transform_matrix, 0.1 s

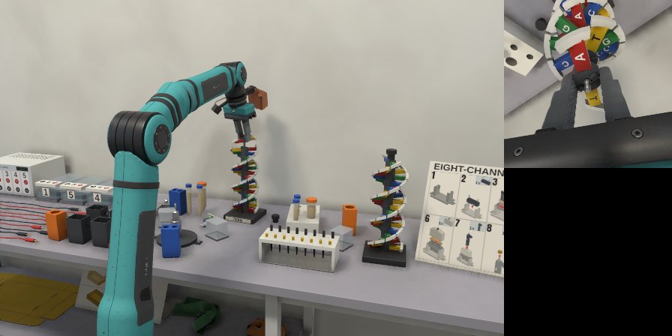R 763 165 298, 25 -4 -97, 13 99 0, 25. Base. Camera -493 -777 590, 78 57 -25, 58 -81 -1
matrix: -0.959 0.133 0.248 0.763 0.129 0.991 -0.035 0.165 -0.251 -0.002 -0.968 0.298; gripper: 0.025
base: 0.000 0.000 0.000

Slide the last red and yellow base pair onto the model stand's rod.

matrix: -0.959 0.133 0.249 0.762 0.129 0.991 -0.035 0.165 -0.252 -0.001 -0.968 0.294; gripper: 0.000
